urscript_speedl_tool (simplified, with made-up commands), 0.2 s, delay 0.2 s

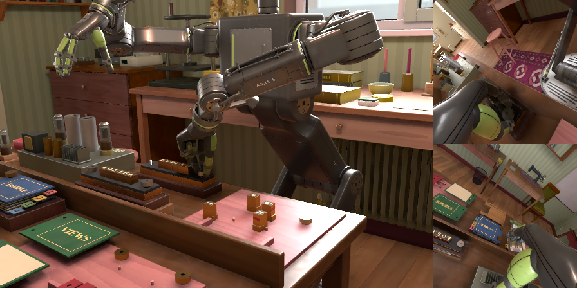R -314 85 1075, 0 100 0, -74 0 -67, 96, tips 15 -12 123, 21 106 124, 4 106 125, -13 107 122, -28 104 102. L -41 322 997, 0 100 0, 44 0 -90, 18, tips 15 -32 124, 24 -64 126, 7 -65 125, -10 -43 56, -22 -42 50. Base. Camera 375, -1 25 97, 100 3 0

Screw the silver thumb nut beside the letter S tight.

right: speedl(in_tool([-0.003, 0.000, 0.000, 0.00, 0.00, 0.00]), a=5)
right: rq_move(0)
right: set_thumb([0.000, 0.000, 0.000])
right: set_index([0.000, 0.000, 0.000])
right: set_middle([0.000, 0.000, 0.000])
right: set_ring([0.000, 0.000, 0.000])
right: set_little([0.000, 0.000, 0.000])
left: speedl(in_tool([-0.005, -0.004, -0.002, -0.01, 0.00, 2.04]), a=5)
left: rq_move(247)
left: set_thumb([0.000, 0.000, 0.000])
left: set_index([0.000, 0.000, 0.000])
left: set_middle([0.000, 0.000, 0.000])
left: set_ring([0.000, 0.000, 0.000])
left: set_little([0.000, 0.000, 0.000])
set_base([0.000, 0.000, 0.00])
